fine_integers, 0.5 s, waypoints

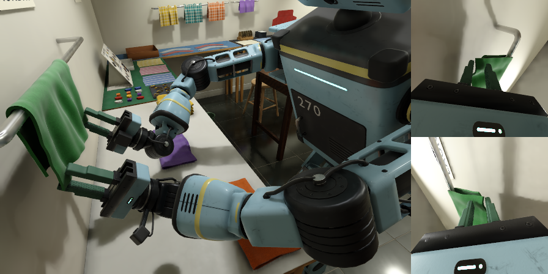R 725 -147 1103, 76 -3 65, 65 -2 -76, 26. L 730 74 1100, 77 0 64, -64 3 77, 26. Base. Camera 585 399 1349, -25 -79 -56, -94 33 -5
72545,-14689,110339,-6647,6953,-14952,2619,72997,7362,110042,6708,6859,14337,2557,0,0,0

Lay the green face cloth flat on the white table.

72522,-14707,110357,-6643,6954,-14958,1619,72984,7390,110121,6679,6815,14187,1557,0,-8,0
